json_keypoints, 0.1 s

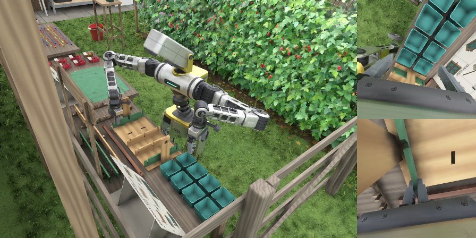R 311 -284 55, -1 0 -100, 21 98 0, 7. L 290 330 245, 0 0 -100, 100 10 0, 110. Base. Camera 1059 843 1105, -61 -50 -61, -66 75 4
{"right": {"points": [311.7, -283.8, 174.5, 308.1, -297.5, 54.6, 313.7, -270.7, 54.5]}, "left": {"points": [290.1, 330.6, 365.2, 355.0, 336.4, 245.3, 225.6, 323.8, 245.1]}, "base": [0.0, 0.0, 0.000]}

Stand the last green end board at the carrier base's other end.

{"right": {"points": [311.8, -283.8, 167.5, 308.8, -294.1, 47.6, 313.0, -274.1, 47.5]}, "base": [-0.1, 0.0, 0.000]}
